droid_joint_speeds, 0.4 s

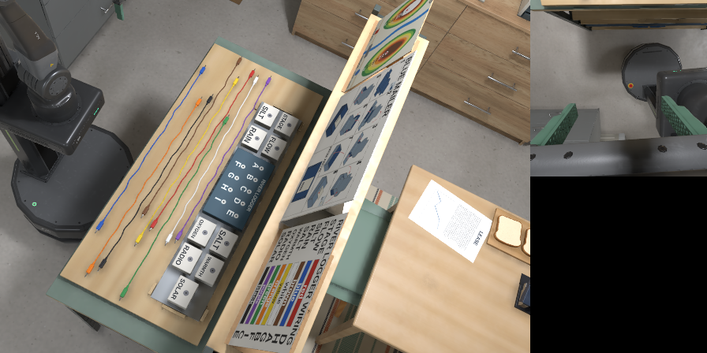R joints -73 2 93 0 85 73, 217 289 352, 0 0 -100, 0 -100 0, 110. Torso joints 506. Base. Camera 841 -715 1667, -1 43 -90, 92 35 16

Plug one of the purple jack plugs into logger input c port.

[0.00, 0.00, 0.00, 0.00, 0.00, 0.01, 0.00, 0.000, 0.068, -0.038, -0.171]
